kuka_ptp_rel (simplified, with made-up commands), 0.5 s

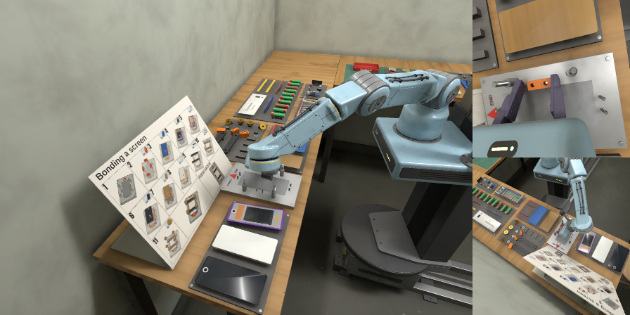R joints -42 73 -14 46 -50 111 -77, 598 299 34, -12 -63 -76, -98 19 -1, 43. Torso joints 530. Base. Camera 582 1012 619, 15 -79 -60, -99 -17 -3

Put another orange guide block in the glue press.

PTP_REL {A1 -0.20, A2 -0.65, A3 0.11, A4 1.17, A5 0.23, A6 -0.64, A7 0.58}
GRIP(42.3)
